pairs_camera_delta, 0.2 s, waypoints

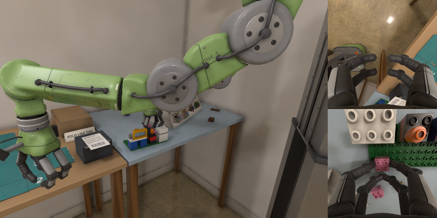R -60 109 1001, -2 94 35, -85 17 -50, 25, tips 18 -20 146, 18 20 145, -18 5 146, -18 -4 146. L -296 181 489, -2 94 33, -91 -16 38, 23, tips 19 19 130, 18 -20 130, -18 -19 131, -18 19 131. Base. Camera 467, 3 -94 -34

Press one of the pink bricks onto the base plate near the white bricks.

R: position x=+0 y=+9 z=+3 rotation rx=+0.0 ry=+0.1 rz=+0.0 grip=-15 thumb thumb_x=+0 thumb_y=+27 thumb_z=-12 index index_x=+0 index_y=-40 index_z=-22 middle middle_x=+0 middle_y=-36 middle_z=-27 ring ring_x=+0 ring_y=+37 ring_z=-29 | L: position x=+0 y=+0 z=+1 grip=-1 thumb thumb_x=+0 thumb_y=+0 thumb_z=+0 index index_x=+0 index_y=+0 index_z=+0 middle middle_x=+0 middle_y=+0 middle_z=+0 ring ring_x=+0 ring_y=+0 ring_z=-1 | base forward=+0 left=+0 turn_left=+0.0
